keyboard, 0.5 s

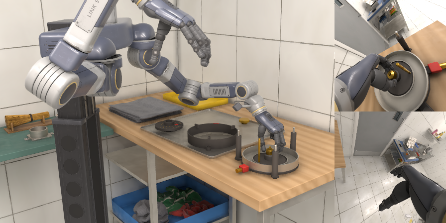R 20 157 937, 0 100 0, 97 0 -24, 96, tips 15 -12 123, 21 106 124, 4 106 125, -13 107 122, -28 104 102. L 353 590 1460, 0 100 0, -72 0 69, 30, tips 16 -24 125, 23 -69 125, 6 -69 125, -10 -40 61, -22 -41 54. Base. Camera 647, -1 28 96, 100 4 0

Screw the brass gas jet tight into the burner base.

R> s1 L> a1 r1 q36 x1 ring 0 0 3 little 0 0 4
